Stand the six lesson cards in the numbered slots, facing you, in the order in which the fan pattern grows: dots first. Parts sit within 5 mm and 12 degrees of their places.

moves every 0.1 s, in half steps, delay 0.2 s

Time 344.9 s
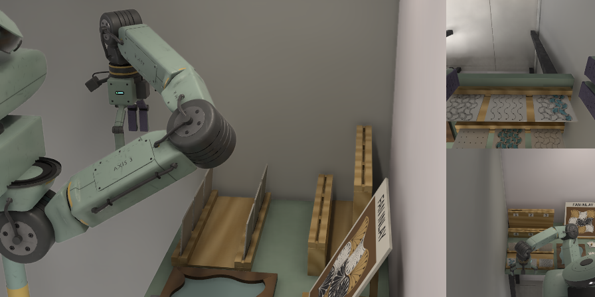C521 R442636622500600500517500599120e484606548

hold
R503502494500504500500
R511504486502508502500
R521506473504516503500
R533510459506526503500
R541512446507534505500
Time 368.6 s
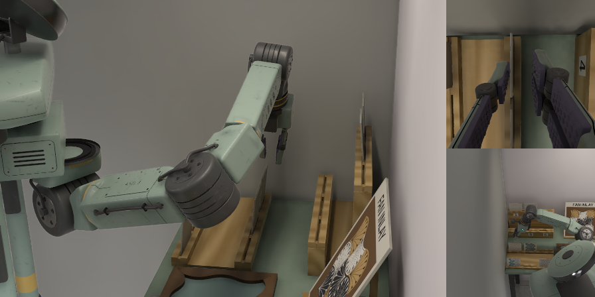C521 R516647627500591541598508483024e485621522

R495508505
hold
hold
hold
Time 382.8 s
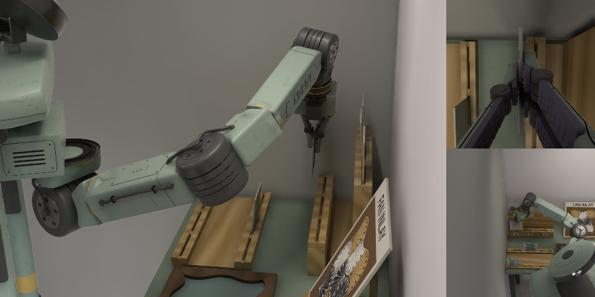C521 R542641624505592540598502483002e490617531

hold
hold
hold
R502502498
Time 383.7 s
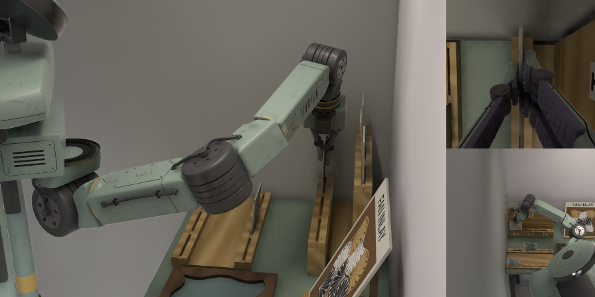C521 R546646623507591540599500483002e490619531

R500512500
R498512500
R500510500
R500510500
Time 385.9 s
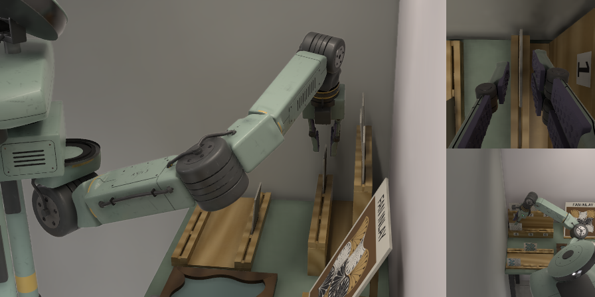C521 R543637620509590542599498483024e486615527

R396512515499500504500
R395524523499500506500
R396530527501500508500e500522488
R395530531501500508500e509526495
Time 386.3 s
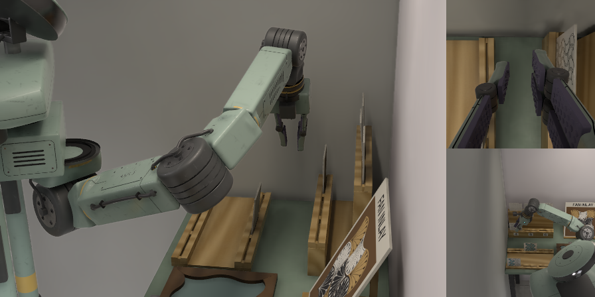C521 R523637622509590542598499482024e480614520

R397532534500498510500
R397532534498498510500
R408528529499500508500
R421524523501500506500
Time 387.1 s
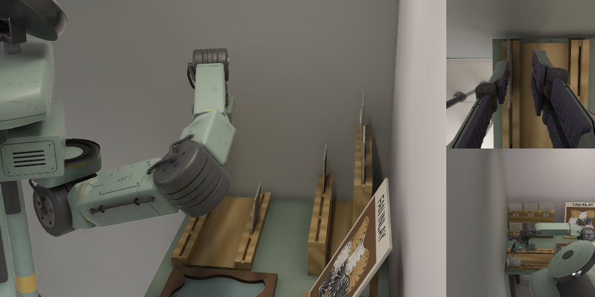C521 R485648634500591541598508483024e481614521

hold
hold
hold
R500512500
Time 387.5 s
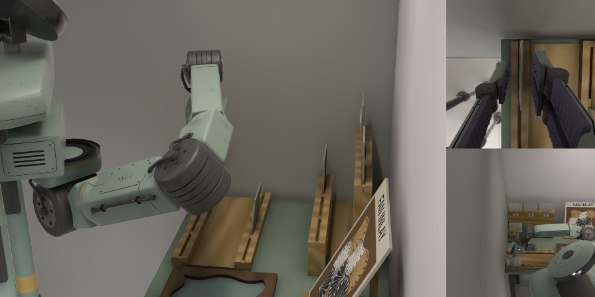C521 R483649634500591541598508483024e481614521

R498526502
R496542501
R496550499
R496546499
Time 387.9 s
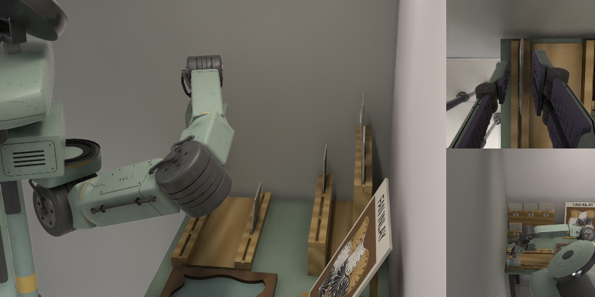C521 R483654634499591541598508483024e481616521

R496536499
R498526500
R500514500
R500506500
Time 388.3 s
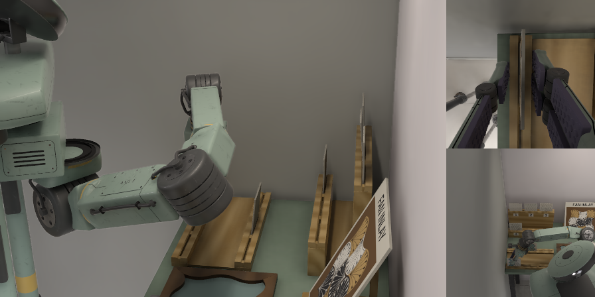C521 R482662634499591541598508483024e482619520

hold
hold
R500500500500500500476
hold
hold
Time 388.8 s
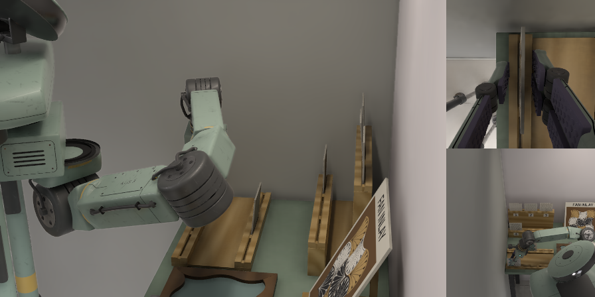C521 R482663634499591541598508483024e482619519

hold
hold
hold
hold
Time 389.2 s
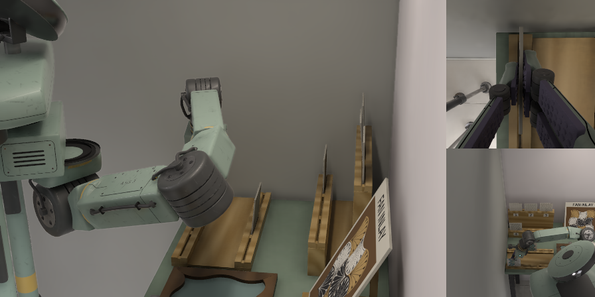C521 R482663634499591542598508483002e482619519

hold
R500492500
R502476500
R504448499
R506420499
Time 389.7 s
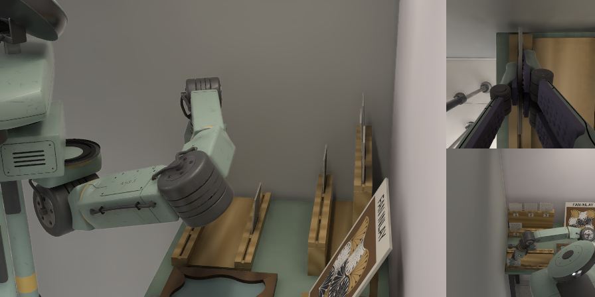C521 R482662634499591542598508483002e482618520

R515404496
R524400490e507486517
R540416476e516512511
R564446458500500498500e509524495
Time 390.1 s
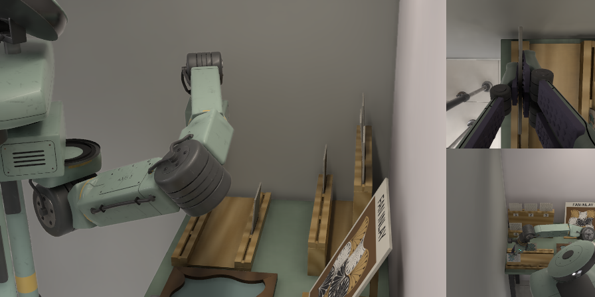C521 R484644634500591542598508483002e481614522

R582476445e497528481
R591494438499500496500e494530477
R593504439e491524478
R591506438497502495500e486512477
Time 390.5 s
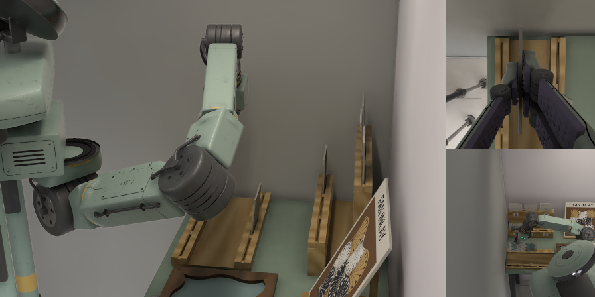C521 R499634624500591542598507483002e482620519

R592504434e487510482
R589504438499500496500
R591508438499500496500
R591512440499500494500
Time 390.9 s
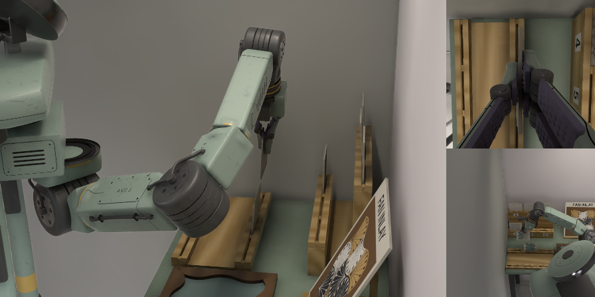C521 R518635611502591541598505483002e480623515

R579522450
R560540467499500496500
R539546484499500496500
R521536493499502496500
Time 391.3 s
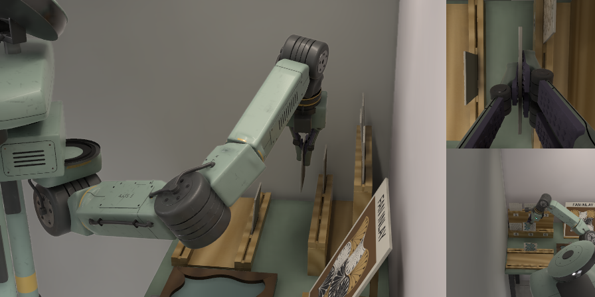C521 R536638599505591541599502483002e481628515

R509520497
R502508500
hold
hold
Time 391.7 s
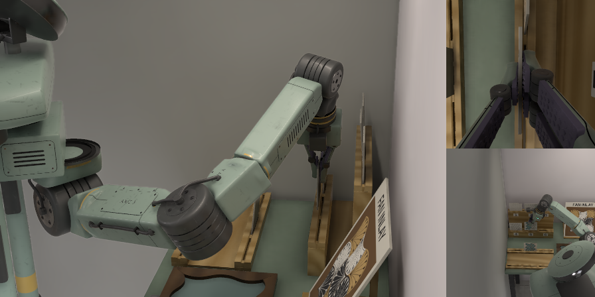C521 R540645597507591540598500483002e481631514

hold
R502500500
R506504499
R508508499
R506510499
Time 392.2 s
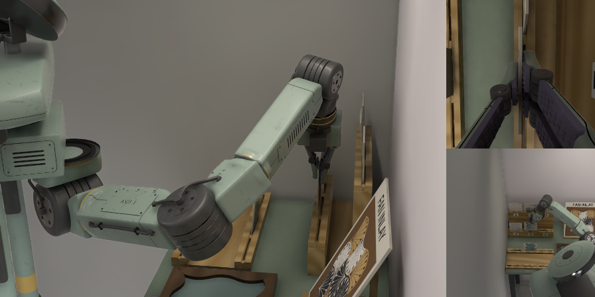C521 R541645597507591540598500483002e482631514

R504510499
R502510498
R500510500
R500510500
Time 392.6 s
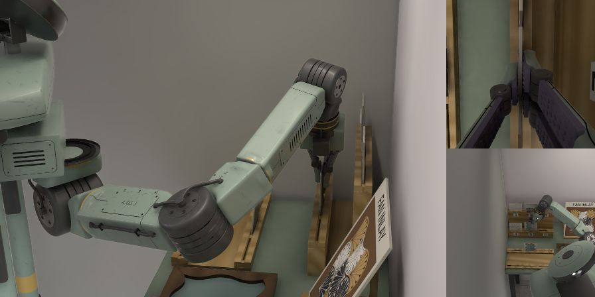C521 R542648597507591540598500483002e482632514

R500510500
R500510500
R500508500
R500504500
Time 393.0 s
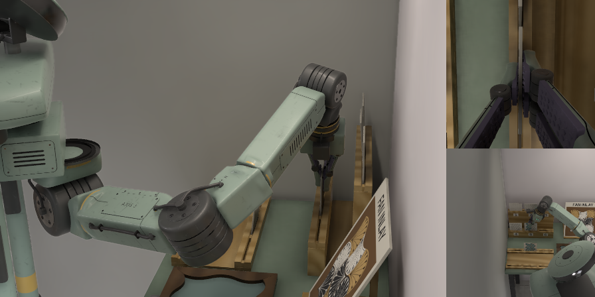C521 R542650597507591540598500483002e482633514

hold
hold
R500502500500500500518
hold
hold
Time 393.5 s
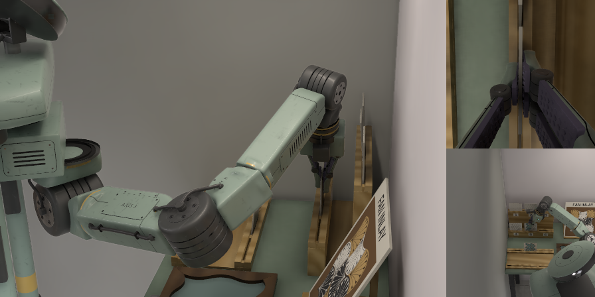C521 R542650597507591540598500483002e482633513

hold
hold
hold
R500494498
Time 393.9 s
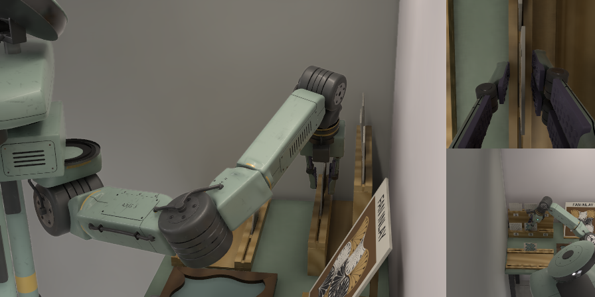C521 R542650597507591540598500483024e482634513

R499480496
R497460491502500498500
R496438487503500496500
R488436484503500496500
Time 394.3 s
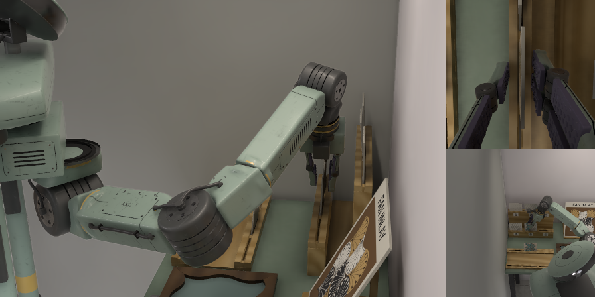C521 R541646596507591541598500483024e481632513

R465450488502500498500
R440474496
R416496504
R408520515499500504500
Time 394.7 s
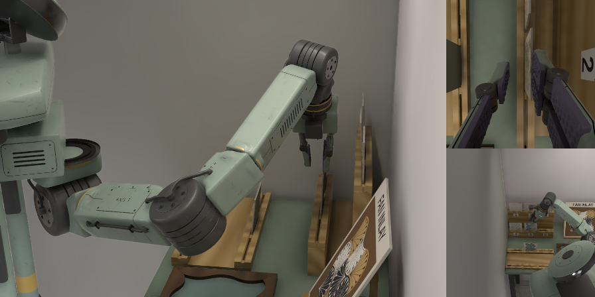C521 R534635594509590542598498482024e477627511

R415540526500498510500
R426552532500498514500
R444550531500500514500
R458540523498500510500
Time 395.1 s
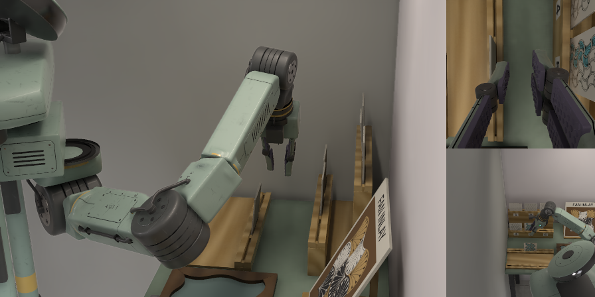C521 R516642599504591542598503483024e472631506

R473526516499500506500
R484514510499500504500
hold
hold
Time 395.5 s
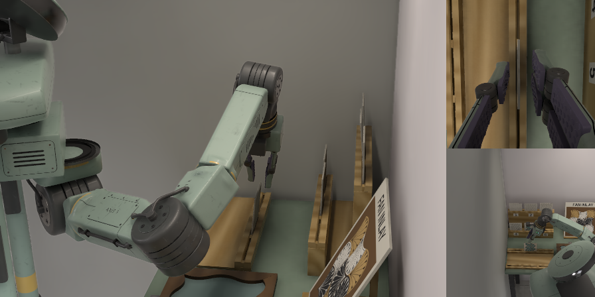C521 R510649603500591541598508482024e473633505

hold
R500514500
R498528502
R496542501
R496548501
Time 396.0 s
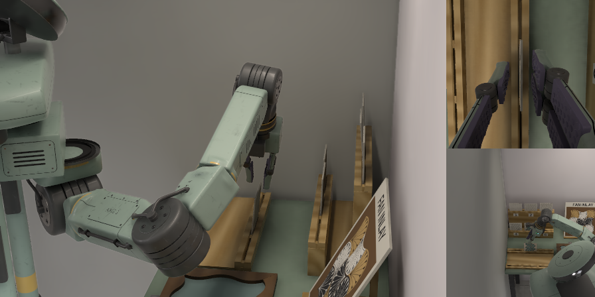C521 R509651603500591541598508482024e472634505

R496546499
R498536500
R498526500
R498516500
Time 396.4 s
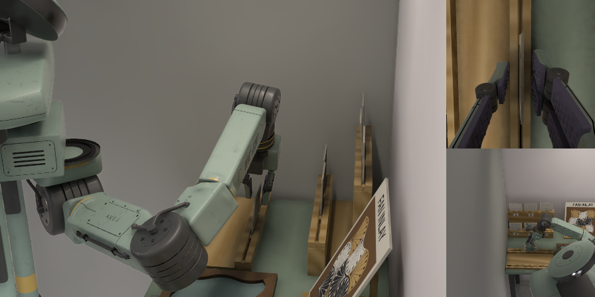C521 R509660603500591541598508482024e471640503

hold
R500502500
hold
hold
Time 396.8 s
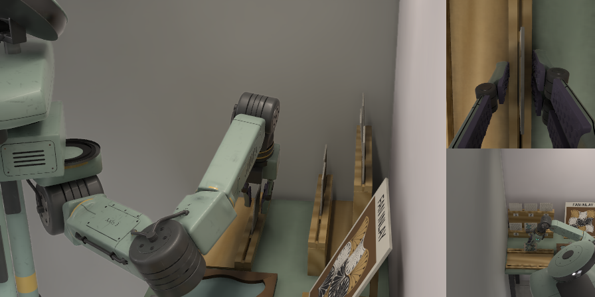C521 R508663603500591541598508482024e471641503

R500500500500498500476
hold
hold
hold
hold
